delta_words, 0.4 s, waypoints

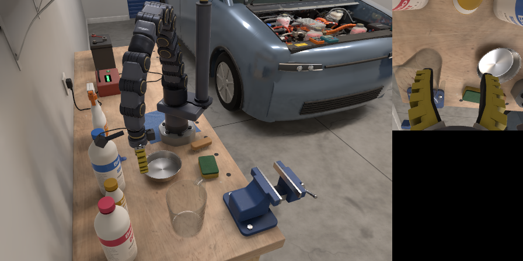R -154 535 549, 0 100 -1, -34 1 94, 58. Camera 765, 0 62 79, 100 -1 0

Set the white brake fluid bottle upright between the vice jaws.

R left 72 down 13 near 23 tipaway 0 close 1
